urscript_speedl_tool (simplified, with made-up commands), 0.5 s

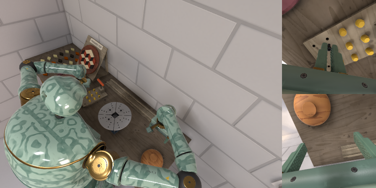R 180 800 411, 0 100 0, -72 0 69, 99. L -335 931 805, 0 100 1, 100 0 -4, 9. Base. Camera 992, 8 75 66, 99 -10 0

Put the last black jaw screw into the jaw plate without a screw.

right: speedl(in_tool([0.000, 0.000, 0.000, 0.00, 0.00, 0.00]), a=5)
right: rq_move(25)
left: speedl(in_tool([-0.127, 0.147, -0.119, 0.00, -0.01, -1.38]), a=5)
left: rq_move(255)
set_base([0.000, 0.000, 0.000])
